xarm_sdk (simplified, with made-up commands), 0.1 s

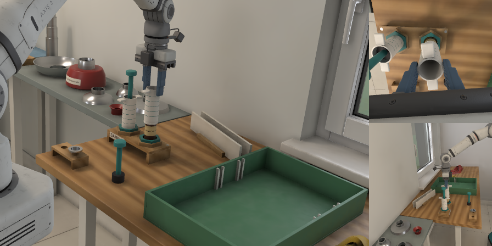R 723 43 205, 0 0 -100, -17 -99 0, 40. Camera -458 -668 639, 83 42 -36, 48 -87 9
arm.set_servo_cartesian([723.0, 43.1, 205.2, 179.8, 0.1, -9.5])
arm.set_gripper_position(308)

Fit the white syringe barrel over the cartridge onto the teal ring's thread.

arm.set_servo_cartesian([722.2, 43.3, 176.9, 179.8, 0.1, -9.5])
arm.set_gripper_position(231)
